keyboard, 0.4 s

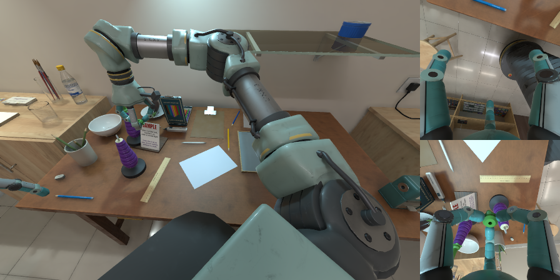R -239 326 426, 0 100 0, -68 0 -73, 23, tips 0 -19 132, 17 10 132, -17 10 132. L -449 335 126, 0 100 0, 75 0 66, 142, tips 0 82 147, 71 -41 147, -71 -41 147. Base. Head -41 43. Camera 546, 0 69 73, 100 0 0

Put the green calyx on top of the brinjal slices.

R> a55 f12 s19 q6 x15 L> a1 s1
